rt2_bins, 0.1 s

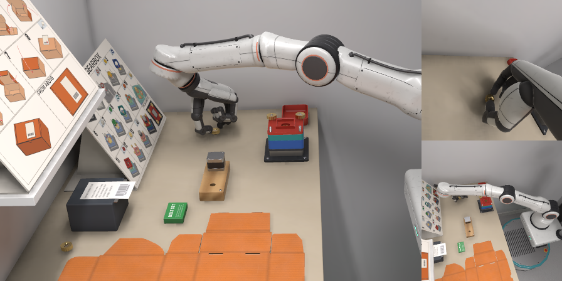R 674 -359 808, -2 -1 -100, -77 -64 2, 7, tips 24 45 155, 25 85 157, 9 61 99, -14 57 89, -30 56 80. Base. Camera 423 1433 1677, 13 -89 -44, -99 -11 -9

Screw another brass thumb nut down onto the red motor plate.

0 128 128 128 128 128 128 255 127 126 129 127 129 129 128 128 126 128 129 127 128 128 127 128 128 128
